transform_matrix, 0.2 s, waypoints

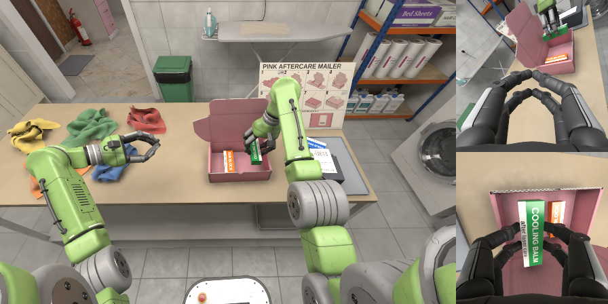R 565 -132 936, 0 23 -97, 2 97 23, 30, tips 18 -24 145, 18 22 145, -18 22 145, -18 -24 145. L 534 215 1020, 48 -80 -35, -80 -25 -54, 0, tips 18 6 146, 18 -7 146, -18 -6 146, -18 7 146. Base. Head -3 52. Camera 109 -3 1503, 62 -4 -78, -6 -100 0
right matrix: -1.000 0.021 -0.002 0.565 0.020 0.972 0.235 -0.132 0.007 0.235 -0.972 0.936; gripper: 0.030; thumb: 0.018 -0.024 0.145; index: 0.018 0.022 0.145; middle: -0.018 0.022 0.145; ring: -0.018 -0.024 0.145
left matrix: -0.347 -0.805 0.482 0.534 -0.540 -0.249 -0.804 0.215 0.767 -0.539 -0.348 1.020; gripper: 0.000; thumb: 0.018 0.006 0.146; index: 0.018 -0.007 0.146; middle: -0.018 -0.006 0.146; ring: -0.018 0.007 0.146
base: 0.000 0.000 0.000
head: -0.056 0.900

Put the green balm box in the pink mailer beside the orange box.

right matrix: -1.000 0.015 0.004 0.570 0.016 0.970 0.241 -0.100 0.000 0.241 -0.971 0.875; gripper: 0.015; thumb: 0.018 0.002 0.134; index: 0.018 -0.013 0.129; middle: -0.018 -0.012 0.128; ring: -0.018 0.014 0.127
left matrix: -0.336 -0.809 0.482 0.533 -0.545 -0.250 -0.800 0.215 0.768 -0.531 -0.357 1.021; thumb: 0.018 0.003 0.145; index: 0.018 -0.004 0.144; middle: -0.018 -0.003 0.144; ring: -0.018 0.004 0.145
head: -0.053 0.900
